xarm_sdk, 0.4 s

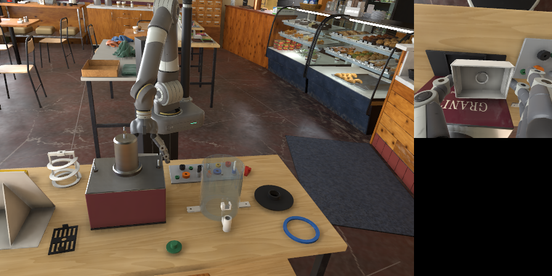R 339 -239 111, 16 -9 -98, 34 94 -3, 114, tips 0 -72 176, 30 98 175, 0 66 178, -30 95 177. Base. Camera 1379 -602 787, -74 48 -47, 51 86 6
arm.set_servo_cartesian([339.1, -239.0, 110.9, -178.3, 10.4, 160.7])
arm.set_gripper_position(638)
arm.move_thumb(0.0, -71.5, 176.2)
arm.move_index(30.3, 98.2, 175.3)
arm.move_middle(0.0, 66.1, 178.4)
arm.move_ring(-30.3, 94.6, 176.5)
base.move(0.0, 0.0, 0.0)

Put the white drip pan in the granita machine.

arm.set_servo_cartesian([337.5, -296.0, 82.9, -177.8, 10.5, 160.6])
arm.set_gripper_position(554)
arm.move_thumb(0.0, -56.5, 177.6)
arm.move_index(30.3, 97.9, 175.5)
arm.move_middle(0.0, 45.3, 178.6)
arm.move_ring(-30.3, 94.6, 176.6)
